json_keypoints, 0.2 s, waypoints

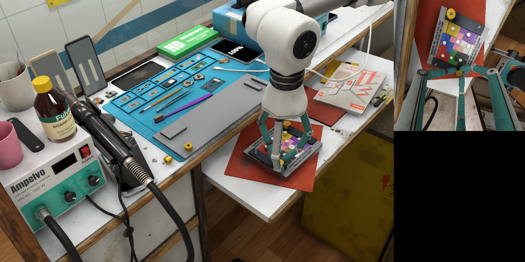R 547 8 751, -1 0 -100, -99 15 1, 18, tips 0 -15 198, 14 0 198, -10 14 198. Base. Camera 235 498 1339, 57 -49 -65, -70 -71 -8
{"arm": {"points": [547.3, 8.3, 870.6, 565.4, 5.2, 750.5, 527.7, 10.9, 750.7], "thumb": [0.0, -15.0, 198.4], "index": [14.4, 0.3, 197.5], "middle": [-10.3, 13.6, 198.2]}, "base": [0.0, 0.0, 0.000]}

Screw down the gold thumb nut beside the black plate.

{"arm": {"points": [546.8, 8.2, 868.4, 566.1, 10.3, 748.5, 528.1, 6.0, 748.4], "thumb": [0.0, -14.7, 198.3], "index": [13.5, -0.5, 196.9], "middle": [-10.4, 12.8, 198.1]}, "base": [-0.3, -0.1, 0.000]}
